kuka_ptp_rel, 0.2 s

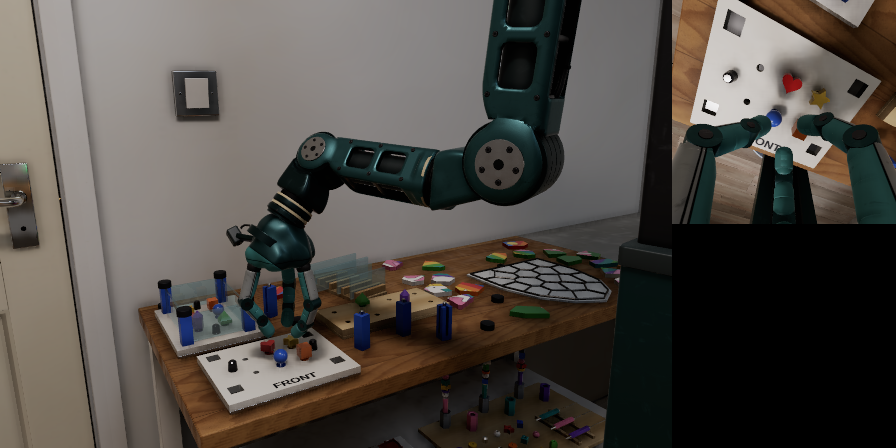R joints -15 -2 97 36 -76 115, 373 143 76, 1 0 -100, -23 -97 -1, 30, tips 0 -23 152, 20 12 153, -20 12 152. Torso joints 806. Base. Camera -234 516 381, 77 -60 -22, -62 -78 -3

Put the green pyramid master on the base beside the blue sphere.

PTP_REL {A1 6.45, A2 -0.87, A3 1.84, A4 -2.00, A5 2.43, A6 5.43}
GRIP(29.4)
